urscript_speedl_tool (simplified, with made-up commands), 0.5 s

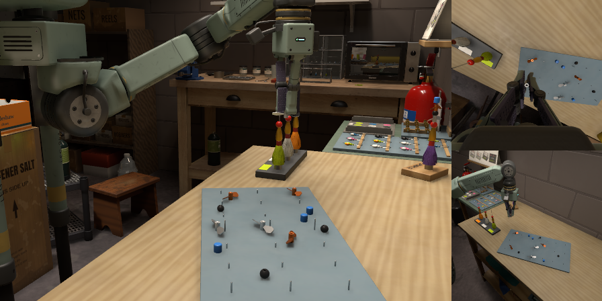R 122 126 839, 0 100 -1, 20 -1 -98, 7. Base. Camera 310, 0 25 97, 100 0 0

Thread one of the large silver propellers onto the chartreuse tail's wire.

speedl(in_tool([0.044, -0.206, -0.049, -0.01, 0.01, 0.41]), a=5)
rq_move(255)
set_base([0.000, 0.000, 0.000])
